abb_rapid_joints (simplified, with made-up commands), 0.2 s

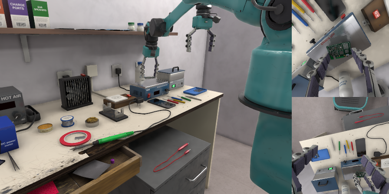R joints -8 28 121 0 90 16, 574 -103 273, 0 0 -100, 14 99 0, 116. L joints -10 73 109 0 80 0, 811 47 132, 16 -3 -99, 17 99 0, 64. Torso joints 203. Camera -146 590 347, 84 -46 -31, -48 -88 1
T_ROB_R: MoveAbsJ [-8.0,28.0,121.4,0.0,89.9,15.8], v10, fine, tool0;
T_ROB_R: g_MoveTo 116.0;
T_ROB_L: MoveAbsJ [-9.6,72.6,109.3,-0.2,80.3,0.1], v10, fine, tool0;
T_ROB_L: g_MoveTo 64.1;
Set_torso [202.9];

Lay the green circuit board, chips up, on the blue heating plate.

T_ROB_L: MoveAbsJ [-10.4,76.9,108.1,-0.3,79.8,0.3], v150, fine, tool0;
T_ROB_L: g_MoveTo 61.6;
